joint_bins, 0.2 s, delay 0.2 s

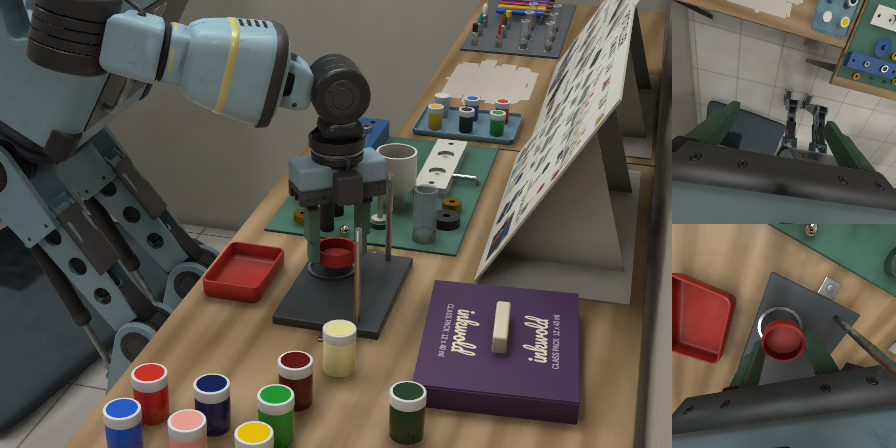R joints 129 63 -115 90 -87 75 -101, 525 -447 47, 1 -3 -100, 81 59 -1, 51. L joints 151 53 -80 119 127 -111 74, 353 238 356, 0 0 -100, 0 -100 0, 110. Torso joints 384. Camera 849 -1649 703, -23 86 -45, 96 26 1

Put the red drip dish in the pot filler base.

127 130 127 133 126 126 131 110 128 128 128 128 128 128 128 255 128
